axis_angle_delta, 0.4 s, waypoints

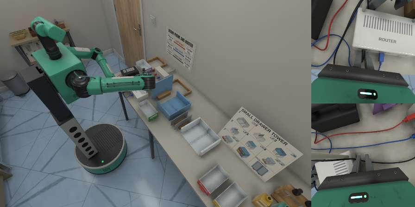R 629 -115 41, 18 46 -87, 93 -38 -1, 14. L 469 -78 30, 55 -13 -83, -22 -98 1, 10. Base. Camera -78 -1089 1190, 42 47 -77, 74 -68 -2

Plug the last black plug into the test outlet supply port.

right position: 0.0 0.0 0.0
left position: -0.1 0.0 0.0; rotation: 0.47 0.60 -0.64 0.1; gripper: 3.2
base: 0.0 0.0 0.0
